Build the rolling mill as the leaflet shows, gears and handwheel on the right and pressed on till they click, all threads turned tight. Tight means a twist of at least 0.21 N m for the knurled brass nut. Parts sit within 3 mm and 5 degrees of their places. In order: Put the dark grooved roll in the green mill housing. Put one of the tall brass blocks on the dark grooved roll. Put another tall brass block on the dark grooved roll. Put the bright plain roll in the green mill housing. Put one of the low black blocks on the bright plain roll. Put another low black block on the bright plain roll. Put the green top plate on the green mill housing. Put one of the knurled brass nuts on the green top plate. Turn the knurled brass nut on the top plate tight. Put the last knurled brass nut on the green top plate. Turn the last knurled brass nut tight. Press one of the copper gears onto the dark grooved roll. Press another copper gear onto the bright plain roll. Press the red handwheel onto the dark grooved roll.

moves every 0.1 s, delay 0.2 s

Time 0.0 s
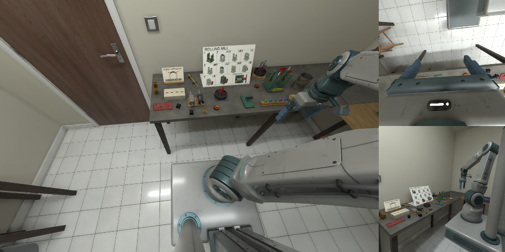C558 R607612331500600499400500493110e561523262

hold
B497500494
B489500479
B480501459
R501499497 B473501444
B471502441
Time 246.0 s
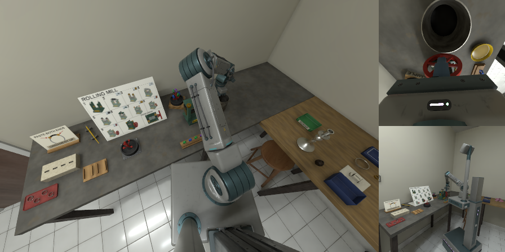C558 R542667409485599493543500410000e504567351

R499500500
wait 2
R501496500
R501490500
R502478498
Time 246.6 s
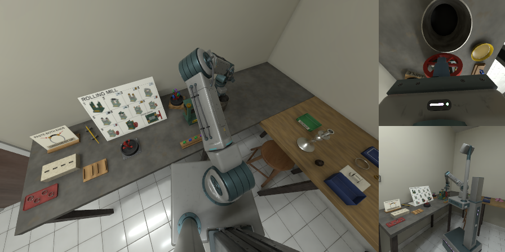C558 R542667409485599493543500410000e504566350

R501467494500499500540e499482488
R501455488500499500540e497474481
R499448484500500500540e497469475
R499448482500500500520e498469473
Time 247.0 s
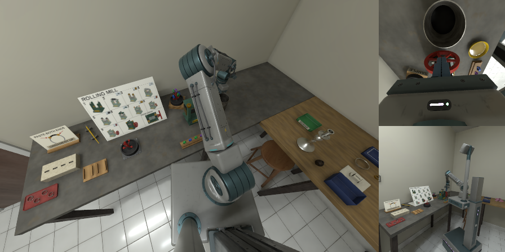C558 R542656408485599493543500410030e504559345

R498454482e499474475
R498466487e500481481
R499479492e500489488
R500490496
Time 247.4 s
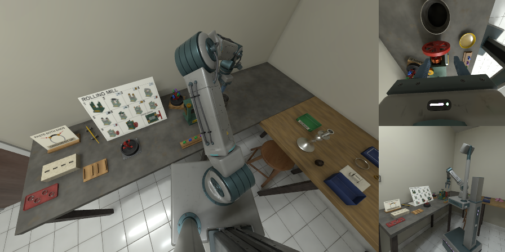C558 R542636401485599493544501410060e503548335

hold
hold
hold
hold
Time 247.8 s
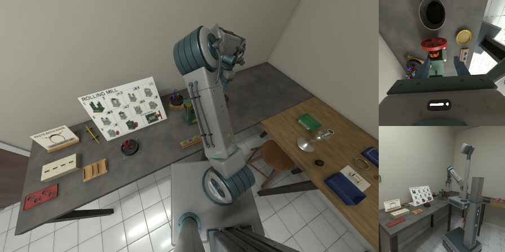C558 R541632399485599493543500410060e503546333

hold
hold
hold
hold
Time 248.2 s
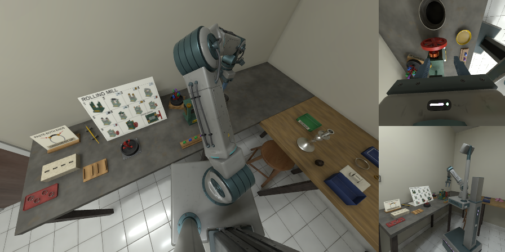C558 R541632399485599493544500410060e503546333

hold
hold
hold
hold
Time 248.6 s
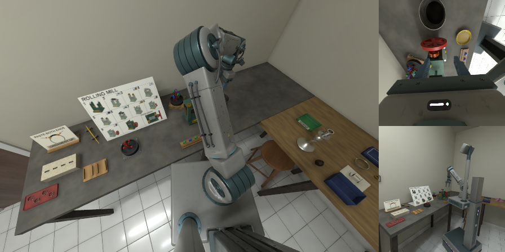C558 R541632399485599493544500410060e503546333

done
